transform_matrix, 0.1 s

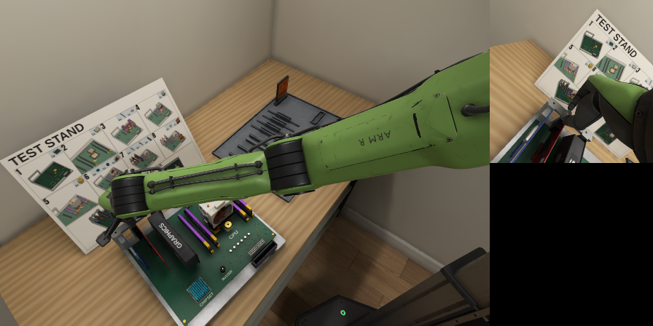R 522 -530 112, -4 -3 -100, 51 -86 1, 7, tips 16 30 125, 16 61 126, 6 45 69, -10 41 62. Base. Camera 390 -117 730, -25 -57 -78, -91 41 0
matrix: 0.861 0.507 -0.036 0.522 0.506 -0.862 -0.030 -0.530 -0.046 0.007 -0.999 0.112; gripper: 0.007; thumb: 0.016 0.030 0.125; index: 0.016 0.061 0.126; middle: 0.006 0.045 0.069; ring: -0.010 0.041 0.062
base: 0.000 0.000 0.000

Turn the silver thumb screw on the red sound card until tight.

matrix: 0.862 0.506 -0.036 0.522 0.505 -0.863 -0.031 -0.530 -0.047 0.008 -0.999 0.113; gripper: 0.008; thumb: 0.008 0.032 0.125; index: 0.024 0.061 0.126; middle: 0.006 0.045 0.068
